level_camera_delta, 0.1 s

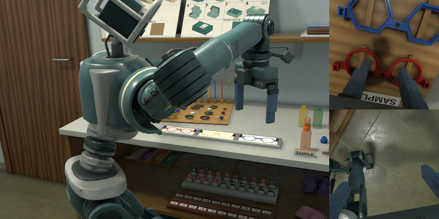R 214 278 802, 0 100 0, 42 0 -91, 110. L 5 536 1724, 0 100 0, -96 0 27, 44. Base. Camera 1365, -1 31 95, 100 5 0

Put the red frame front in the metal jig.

L500500500500500500478 B500500500
